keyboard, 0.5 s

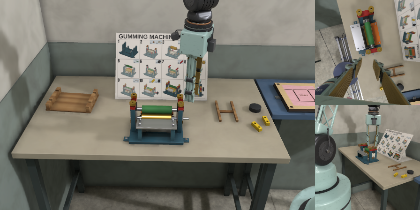R 130 604 1014, -1 100 0, 38 1 93, 47. Base. Camera 1627, 0 55 84, 100 -1 0

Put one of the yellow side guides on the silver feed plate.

> d144 f7 w28 e23 x9
